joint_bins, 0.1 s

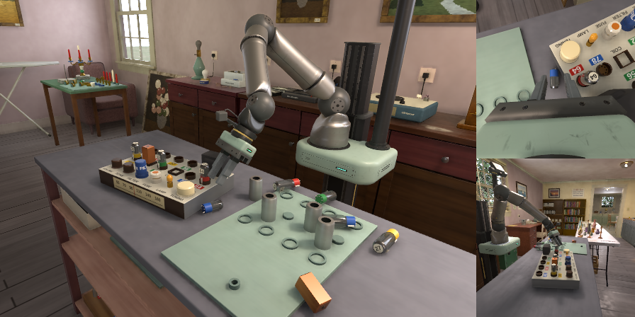R joints 47 48 65 117 78 -47 91, 615 -13 98, 57 -15 -81, -21 -98 4, 34. Torso joints 476. Base. Camera 1118 555 460, -67 -65 -37, -70 71 2

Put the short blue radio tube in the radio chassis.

125 135 123 130 114 125 141 80 129 128 128 128
